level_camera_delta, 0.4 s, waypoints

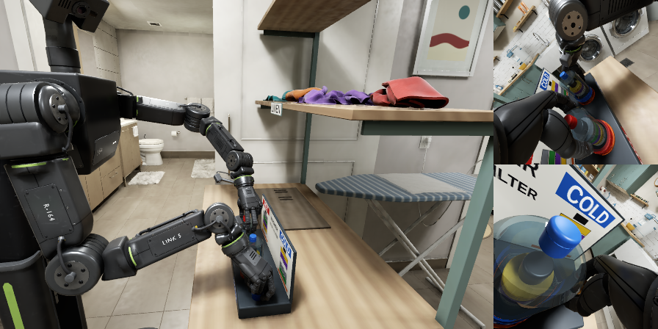R 35 441 463, 0 100 0, 90 0 -44, 19, tips 13 24 104, 20 55 105, 5 56 105, -8 36 47, -18 35 42. L 6 378 658, 0 100 0, -38 0 93, 50, tips 13 -8 105, 21 -71 105, 5 -71 105, -9 -35 47, -18 -35 43. Base. Camera 493, 1 27 96, 100 -2 0

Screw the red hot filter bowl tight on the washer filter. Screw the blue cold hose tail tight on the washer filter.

R499499500500478500503t500499500i500503500m500503500r500499500l500500500 L500500501501477500503t500503500i500499500m500499500r501501501l500501501 B500500500
